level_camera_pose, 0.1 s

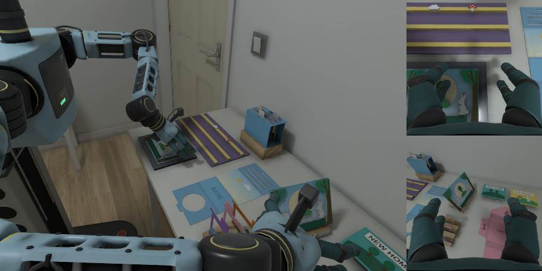R 171 342 240, 63 51 59, 69 0 -73, 112, tips 19 -66 131, 19 66 131, -19 66 131, -19 -66 131. L -60 524 720, 54 79 27, 44 0 -90, 90, tips 19 54 131, 19 -52 131, -19 -53 130, -19 52 131. Base. Camera 565, 1 56 83, 100 -3 0
R543586310563551559569500427112t500500500i500500500m500500500r500500500 L485631430554579527544500410090t500500500i500500500m500500500r500500500 B500500500

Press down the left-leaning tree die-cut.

R543585310 L482620440557578526542500409112t500511501i500487501m500488501r500513501
